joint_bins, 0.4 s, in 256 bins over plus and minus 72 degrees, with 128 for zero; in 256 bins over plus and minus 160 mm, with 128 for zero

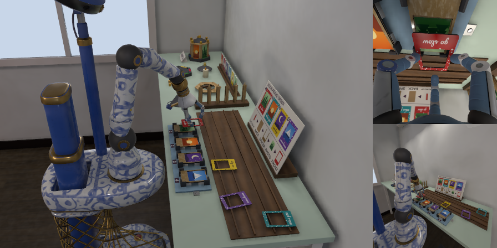R joints -8 5 38 122 -25 41 -1, 398 261 71, 34 2 -94, 41 90 16, 61, tips 0 -42 147, 34 23 146, -28 16 145. Torso joints 440. Base. Camera 206 -1128 895, 9 85 -52, 99 -11 0

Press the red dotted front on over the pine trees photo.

124 121 129 137 130 125 136 83 128 128 128 128 128 128 128 128 128 128 128 128 128
